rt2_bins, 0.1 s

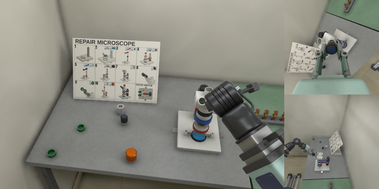R 301 -499 304, -17 -71 -68, -50 66 -56, 30. Base. Camera 486 142 891, 9 -73 -67, -99 -12 1

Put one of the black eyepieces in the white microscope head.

0 128 127 127 128 128 128 201 128 128 128
